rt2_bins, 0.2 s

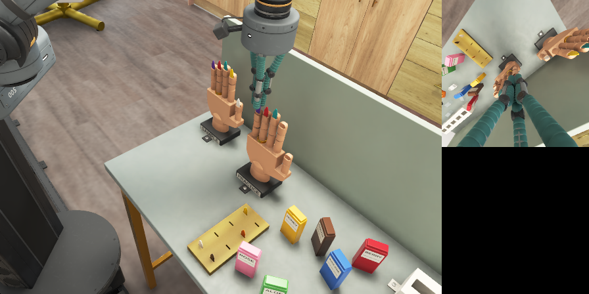R 659 63 238, 0 0 -100, -73 68 0, 3. Base. Camera 625 -529 682, -5 70 -71, 99 11 4

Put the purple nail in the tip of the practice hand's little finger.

0 129 129 125 128 128 128 255 128 128 128
